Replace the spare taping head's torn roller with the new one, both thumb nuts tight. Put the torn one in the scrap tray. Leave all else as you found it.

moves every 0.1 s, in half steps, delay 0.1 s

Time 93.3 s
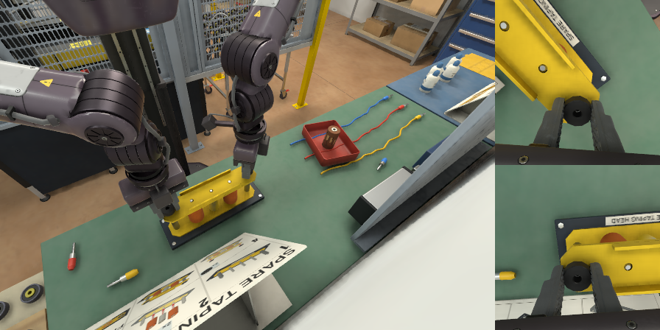C551 R458621309500600500583500555027e389527301 L502621339500600500520500598027e530502388

hold
hold
hold
hold
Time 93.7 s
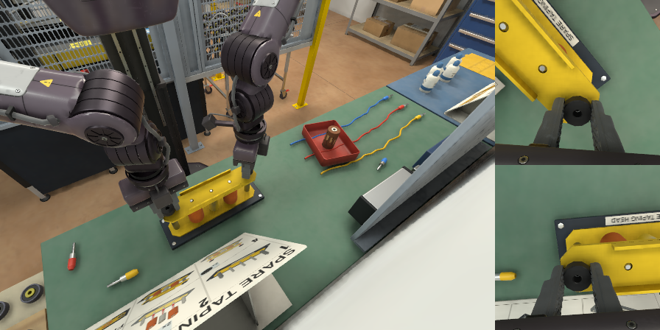C551 R458621309500600500584500555027e389527301 L502621339500600500521500598027e530502389

R498498503500502500500
hold
hold
R501498503
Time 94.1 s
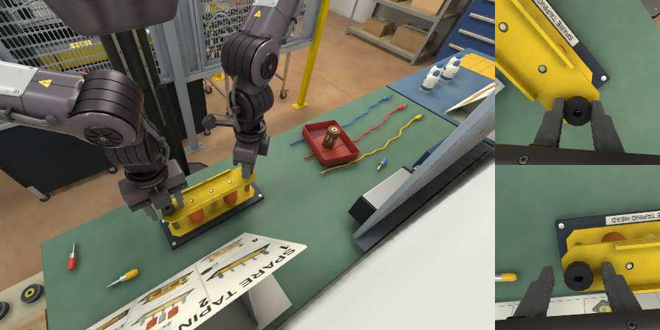C551 R457621309500600500585500553050e389527301 L503621339500600500521500598037e530501389

hold
R499490502 L500490500
R499468502 L500468500
R488444505497494498500e491460492 L498446511497494498500
